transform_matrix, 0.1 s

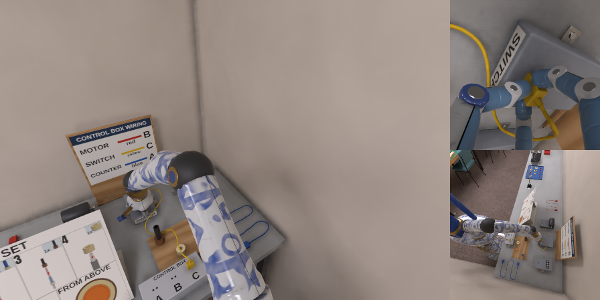R 701 52 838, 39 -2 -92, 92 -1 39, 10, tips 0 -2 142, 17 7 144, -17 8 144. Base. Head -33 35. Camera 12 103 1546, 69 -45 -57, -55 -83 0
matrix: 0.012 0.919 0.394 0.701 1.000 -0.006 -0.016 0.052 -0.012 0.394 -0.919 0.838; gripper: 0.010; thumb: 0.000 -0.002 0.142; index: 0.017 0.007 0.144; middle: -0.017 0.008 0.144
base: 0.000 0.000 0.000
head: -0.584 0.604

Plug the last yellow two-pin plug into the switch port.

matrix: 0.012 0.921 0.390 0.702 1.000 -0.006 -0.016 0.051 -0.013 0.390 -0.921 0.841; gripper: 0.009; thumb: 0.000 0.014 0.131; index: -0.011 -0.006 0.127; middle: 0.010 -0.005 0.127
